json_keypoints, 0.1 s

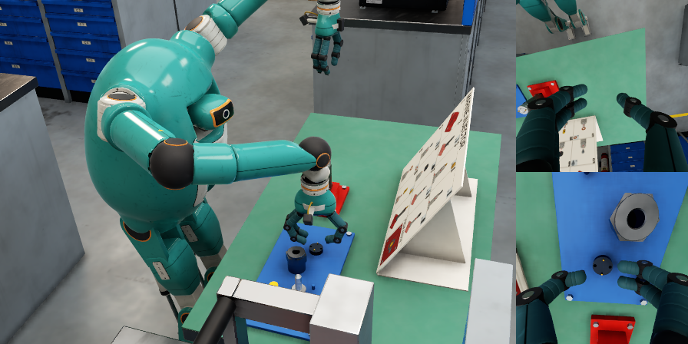R 486 -241 937, 1 -1 -100, -99 -12 -1, 40, tips 0 -29 129, 12 28 131, -12 28 131. L 393 232 1156, 0 -1 -100, 25 97 -1, 42, tips 0 30 146, 12 -29 147, -12 -30 147. Base. Camera 787 -1260 1849, -32 76 -56, 94 34 -7
{"right": {"points": [485.1, -239.3, 1057.1, 515.6, -237.5, 937.3, 456.4, -244.5, 936.9], "thumb": [0.0, -29.0, 129.2], "index": [11.5, 27.7, 130.9], "middle": [-11.5, 27.8, 130.7]}, "left": {"points": [393.4, 232.9, 1275.8, 401.4, 262.2, 1155.6, 385.5, 202.0, 1156.0], "thumb": [0.0, 30.0, 145.8], "index": [11.5, -28.7, 146.6], "middle": [-11.5, -29.8, 147.1]}, "base": [0.0, 0.0, 0.000]}

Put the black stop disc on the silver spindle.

{"right": {"points": [485.2, -239.3, 1038.5, 515.7, -237.5, 918.7, 456.4, -244.5, 918.3], "index": [11.5, 27.8, 130.8], "middle": [-11.5, 27.9, 130.6]}, "left": {"points": [393.6, 232.9, 1275.5, 401.6, 262.2, 1155.3, 385.8, 202.1, 1155.7], "thumb": [0.0, 30.0, 145.9], "index": [11.5, -28.5, 146.6], "middle": [-11.5, -30.2, 147.0]}, "base": [-0.1, -0.1, 0.000]}
